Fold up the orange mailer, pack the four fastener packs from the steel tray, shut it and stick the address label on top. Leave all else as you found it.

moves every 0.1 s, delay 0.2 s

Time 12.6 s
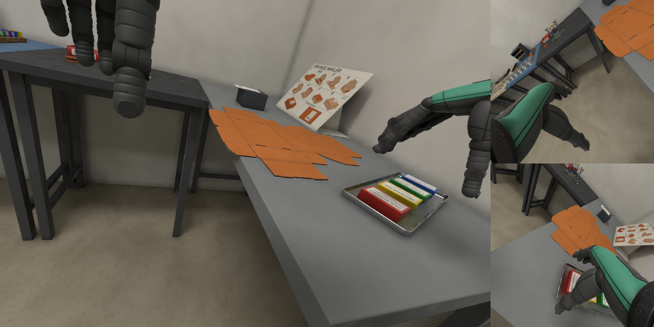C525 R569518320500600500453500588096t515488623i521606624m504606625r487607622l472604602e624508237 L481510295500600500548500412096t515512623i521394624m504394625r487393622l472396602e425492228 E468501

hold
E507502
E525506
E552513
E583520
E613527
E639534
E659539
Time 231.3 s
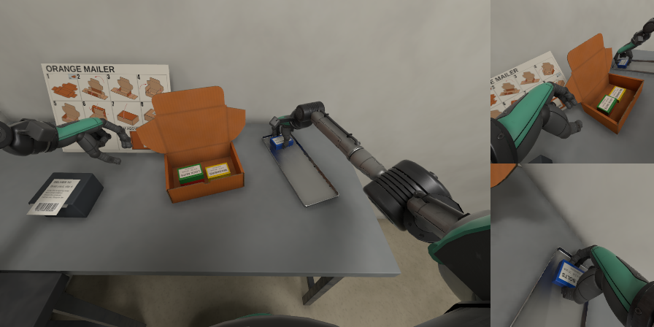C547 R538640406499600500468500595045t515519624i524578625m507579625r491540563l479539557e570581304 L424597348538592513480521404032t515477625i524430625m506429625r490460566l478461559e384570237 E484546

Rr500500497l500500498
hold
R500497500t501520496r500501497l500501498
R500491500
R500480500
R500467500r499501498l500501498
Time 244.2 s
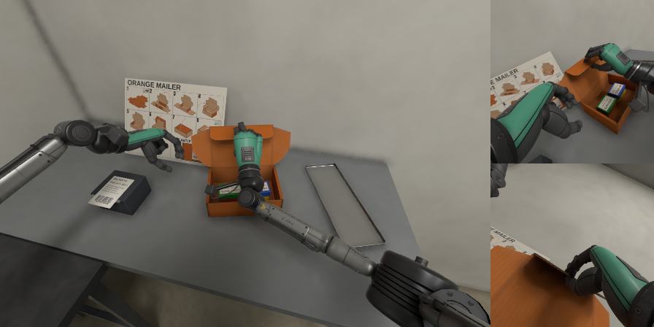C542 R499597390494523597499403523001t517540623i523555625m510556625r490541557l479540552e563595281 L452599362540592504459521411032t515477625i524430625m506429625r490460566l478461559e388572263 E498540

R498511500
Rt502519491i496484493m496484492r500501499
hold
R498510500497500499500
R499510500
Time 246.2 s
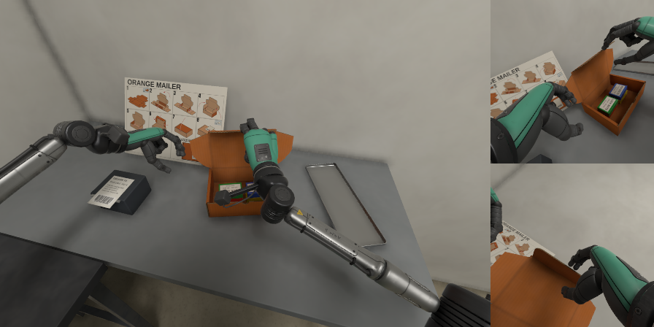C542 R506589369484553583491415552044t515518624i523577625m507577625r490540562l478539556e583598268 L452598362541591505463522410044t515483625i524424626m507423625r490460566l478461559e388572262 E498540

R546505499486486505500r500500502e554457491 L501499504500485492500
R544505499486486505500r500500502e549452491 L501499504500485492500
R542505501486490507500l500500501e539455492 L500499504501485491500
R539504503486495510500l500500501 L501499504501485491500
R531504505487501513500 L501500504500485492500
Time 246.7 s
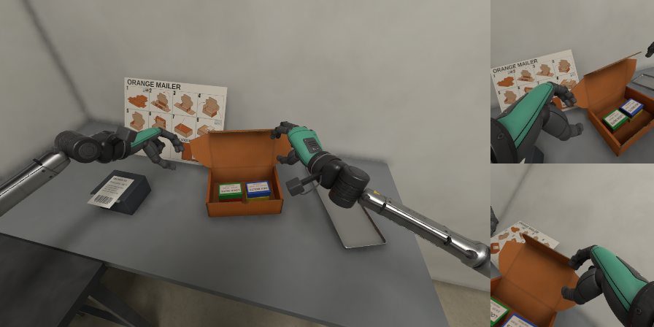C542 R527592367461567563484428568044t515517624i523577625m506577625r490540565l479539559e609581262 L453598365551585517491525404044t515483625i524424626m507423625r490460566l478461559e387574258 E498540

R522503507489505514500 L502499505500485492500
R513503508490509514500 L501499505500485492500
R508502509491512513500 L502499505500485492500
R504501508492513513500 L501499505500485492500
R503502508493513513500 L501500504500485492500
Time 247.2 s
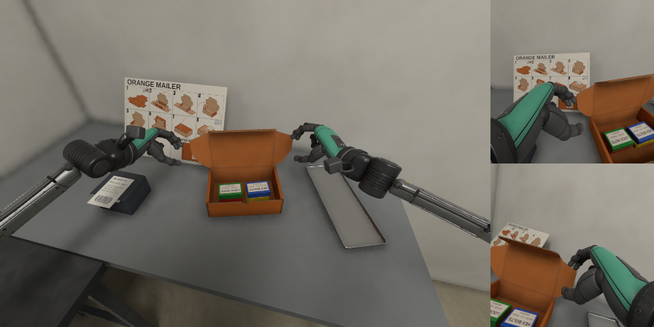C542 R538593369449568552501439580044t515517624i523577625m506577625r490540566l479539559e616572259 L453597368556577530517525405044t515483625i524424626m507423625r490460566l478461559e390580255 E498540

R502502508494514513500 L501499504500484492500e517519497
R503501508494514512500 L502499505500484492500
R502501508494514512500 L502499505501485492500
R502501508493514512500 L502499505501485492500
R501501508493513513500 L502499505500485492500
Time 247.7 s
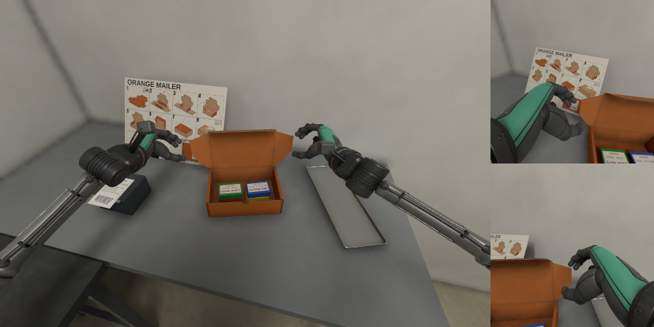C542 R541594374446562557535455582044t515517624i523577625m506577625r490540566l479539559e610581259 L454596371556569547548520414044t515483625i524424626m507423625r490460566l478461559e398590254 E498540

R502500508494513512500 L502499505500485492500
R502501508494514512500e483513507 L502499504500485492500
R502501508493514512500 L502499504500484492500
R502500509493513513500 L502499505500484492500
R502501509494513513500 L503500505500485492500e526509506
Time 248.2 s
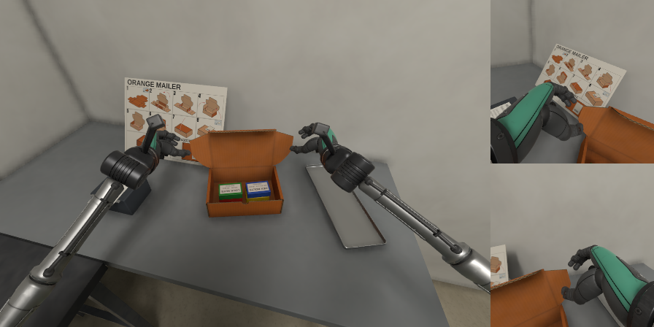C542 R542595378448557563562475574044t515517624i523577625m506577625r490540566l479539559e602589262 L454596374551561561570512430044t515483625i524424626m507423625r490460566l478461559e411599254 E498540

R502500508494514512500 L503499505501485492500e524507506
R501500508494514512500 L503498505501485492500
R501500505495509508500 L502499504500489495500
R501500502498504504500
R501500500 L500499500
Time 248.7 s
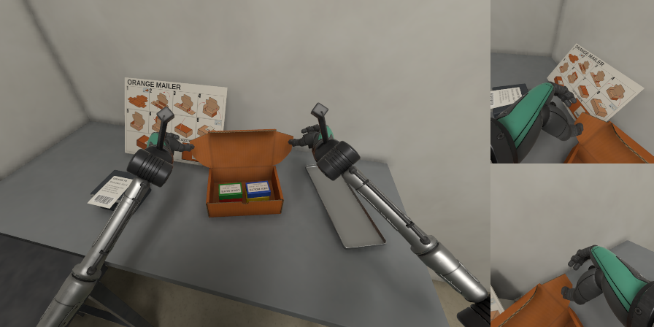C542 R543595382450553569580498559044t515517624i523577625m506577625r490540566l479539559e592594266 L455595377541554574587501451044t515483625i524424626m507423625r490460566l478461559e424604256 E498540

hold
hold
R495505507 L504505506
R490510513 L509511513
R487513517 L512514518
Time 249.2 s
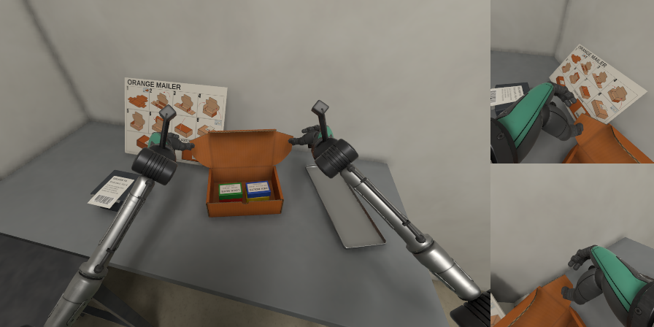C542 R543595383451553569581500558044t515517624i523577625m506577625r490540566l479539559e591595267 L455595377540554574588500453044t515483625i524424626m507423625r490460566l478461559e426604257 E498540

R487513517 L512514518500501500500
R488513517500501499500 L512513517
R488511515 L511512515e503495512
R492507509 L507507509e499495509
hold
